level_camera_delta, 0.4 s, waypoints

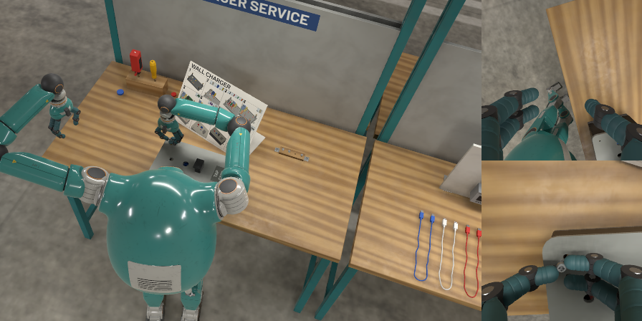R -180 1617 1236, 0 100 -1, 95 0 -32, 5, tips 0 -12 129, 12 11 131, -12 9 130. L -543 1420 1123, 0 100 0, 59 0 81, 55, tips 0 37 146, 12 -36 147, -12 -35 146. Base. Camera 1737, 6 81 58, 100 -8 0

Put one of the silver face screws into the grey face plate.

R498508500500499500499t500501500i500499499m500500500 L500500500500500500499t500500500i500501500m500500500 B500500500
